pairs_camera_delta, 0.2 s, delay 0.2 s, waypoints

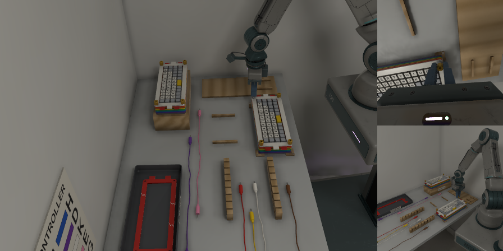R 244 -128 1451, 8 73 68, 13 -68 72, 14. Base. Camera 980, -7 -73 -68

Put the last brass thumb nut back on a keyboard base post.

position x=+2 y=+8 z=+6 rotation rx=+0.0 ry=+0.1 rz=+0.1 grip=-14 | base forward=+0 left=+0 turn_left=+0.0
